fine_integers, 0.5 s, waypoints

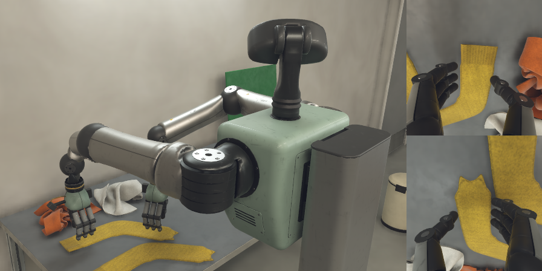R 541 -13 55, -2 3 -100, -46 89 3, 62, tips 0 -40 145, 23 40 147, 0 40 147, -23 39 147. L 685 210 56, -3 0 -100, 100 -9 -3, 62, tips 0 40 145, 23 -39 147, 0 -39 146, -23 -39 146. Base. Camera -421 766 814, 65 -68 -34, -72 -70 2
54118,-1284,5510,7360,-30452,-529,6245,0,-4044,14499,2303,3963,14685,0,3971,14680,-2303,3947,14679,68503,21005,5566,-23008,-21077,354,6164,0,4017,14482,2303,-3901,14652,0,-3917,14650,-2303,-3917,14641,0,0,0

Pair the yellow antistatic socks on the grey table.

54284,-1148,1945,7357,-30451,-519,6210,0,-3980,14495,2303,3882,14683,0,3890,14677,-2303,3887,14675,69265,21047,1755,-23004,-21066,360,6206,0,4027,14480,2303,-3936,14654,0,-3881,14647,-2303,-3882,14639,-1,-1,0
